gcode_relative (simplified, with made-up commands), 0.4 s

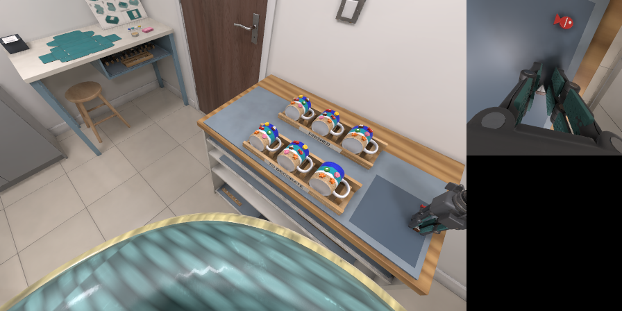R 589 -374 828, 0 0 -100, -23 -97 0, 19. Base. Camera 114 37 1442, 52 31 -80, 52 -86 0

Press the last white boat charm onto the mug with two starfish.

G91 G1 X0.1 Y0.4 Z7.8 A0.0 B0.0 C0.0 S0.1
